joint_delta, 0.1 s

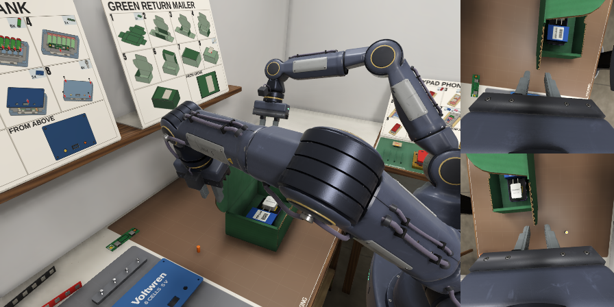R joints -5 40 -6 62 6 81 -95, 575 -173 179, -5 37 -93, 100 7 -3, 30. L joints 27 39 45 73 -25 77 -69, 545 195 178, 0 -38 -93, -100 -7 3, 30. Torso joints 450. Base. Camera 192 696 593, 46 -77 -45, -86 -52 0

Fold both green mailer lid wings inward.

R479483506542500460516470 L477496498523493468527470 B500500500
